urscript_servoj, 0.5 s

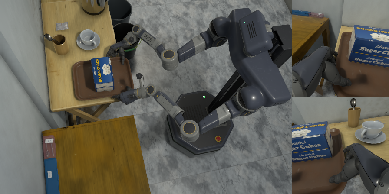R joints -12 80 103 75 -27 -75 -43, 641 -311 15, 27 61 -75, 92 -40 1, 62, tips 19 -6 124, 13 99 125, 6 43 74, -10 40 66, -21 39 60. L joints 9 76 -98 71 27 -49 128, 646 -90 15, 28 -60 -75, -91 -40 -1, 62, tips 18 5 124, 13 -99 125, 6 -44 74, -10 -40 66, -21 -39 59. Torso joints 448. Camera 787 602 1487, -17 -39 -90, -97 22 9
servoj([-0.2096, 1.3933, 1.8048, 1.3027, -0.4773, -1.3051, -0.7510]) # right
rq_move(91) # right
set_thumb([0.019, -0.006, 0.124]) # right
set_index([0.013, 0.099, 0.125]) # right
set_middle([0.006, 0.043, 0.074]) # right
set_ring([-0.010, 0.040, 0.066]) # right
set_little([-0.021, 0.039, 0.060]) # right
servoj([0.1532, 1.3318, -1.7110, 1.2381, 0.4766, -0.8491, 2.2315]) # left
rq_move(91) # left
set_thumb([0.018, 0.005, 0.124]) # left
set_index([0.013, -0.099, 0.125]) # left
set_middle([0.006, -0.044, 0.074]) # left
set_ring([-0.010, -0.040, 0.066]) # left
set_little([-0.021, -0.039, 0.059]) # left
set_torso([0.448])

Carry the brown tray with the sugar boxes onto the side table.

servoj([-0.2517, 1.5156, 1.7453, 1.3890, -0.5424, -1.4037, -0.7380]) # right
rq_move(134) # right
set_thumb([0.011, -0.001, 0.125]) # right
set_index([0.023, 0.078, 0.128]) # right
set_ring([-0.010, 0.041, 0.065]) # right
set_little([-0.021, 0.039, 0.059]) # right
servoj([0.1584, 1.4707, -1.6719, 1.3239, 0.5860, -0.8997, 2.1662]) # left
rq_move(130) # left
set_thumb([0.011, 0.002, 0.125]) # left
set_index([0.025, -0.085, 0.128]) # left
set_ring([-0.010, -0.040, 0.065]) # left
